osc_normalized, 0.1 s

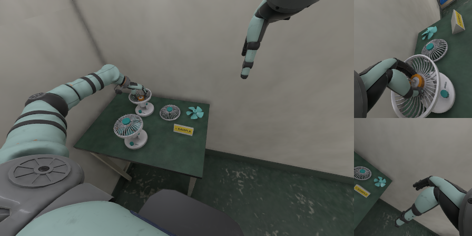R 404 -3 467, 0 0 -100, 100 0 0, 81, tips 13 -10 103, 18 89 104, 3 90 105. L 552 462 112, 0 1 -100, -77 64 1, 33, tips 12 -17 104, 18 -61 105, 3 -63 105. Base. Camera 116 32 594, 58 26 -77, 37 -93 -4

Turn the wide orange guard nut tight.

[0.000, 0.000, 0.000, 0.000, 0.000, 0.000, -1.00, 0.000, 0.000, 0.000, 0.000, 0.000, 0.000, 0.000, 0.000, 0.000, 0.001, 0.000, 0.002, -0.011, -0.003, 0.030, 0.55, -0.003, 0.054, 0.031, 0.001, -0.036, 0.018, 0.001, -0.020, 0.007, 0.000, 0.000, 0.000]
